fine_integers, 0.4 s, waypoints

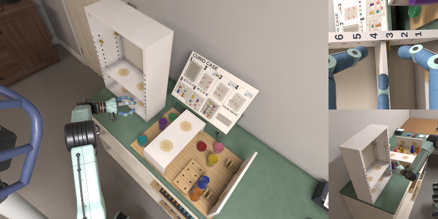R 556 310 190, 75 -63 -19, 18 47 -86, 50, tips 0 -33 147, 28 16 147, -29 17 147. Base. Camera 73 -134 1071, 51 26 -82, 53 -85 7
55642,30956,18975,-3645,19113,-12458,5034,0,-3339,14667,2843,1644,14663,-2869,1688,14670,0,0,0

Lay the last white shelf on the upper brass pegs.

53255,22938,19630,1830,20866,-11769,5072,0,-3383,14604,2834,1687,14671,-2841,1697,14669,5,-11,2
